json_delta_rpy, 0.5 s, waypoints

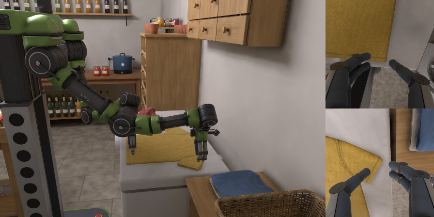R 701 -270 928, 0 0 -100, 0 -100 0, 39, tips 0 -29 145, 12 27 147, -12 27 147. L 398 -162 926, 1 1 -100, 1 -100 -1, 39, tips 0 29 146, 12 -27 147, -12 -27 147. Base. Camera 389 -1193 1484, 14 94 -32, 99 -15 1

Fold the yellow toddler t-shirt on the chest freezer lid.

{"right": {"position": {"x": 0.2, "y": 0.9, "z": -1.3}, "rotation": {"roll": 0.0, "pitch": 0.3, "yaw": 0.0}, "grip": 0.32, "thumb": {"thumb_x": 0.0, "thumb_y": -0.3, "thumb_z": -0.3}, "index": {"index_x": 0.0, "index_y": 0.4, "index_z": 0.1}, "middle": {"middle_x": 0.0, "middle_y": 0.4, "middle_z": 0.1}}, "left": {"position": {"x": -2.7, "y": -10.6, "z": -2.8}, "rotation": {"roll": -0.5, "pitch": 0.9, "yaw": -0.5}, "thumb": {"thumb_x": 0.0, "thumb_y": 0.1, "thumb_z": 0.0}, "index": {"index_x": 0.0, "index_y": -0.3, "index_z": 0.1}, "middle": {"middle_x": 0.0, "middle_y": -0.3, "middle_z": 0.1}}, "base": {"forward": 0.0, "left": 0.2, "turn_left": 0.0}}
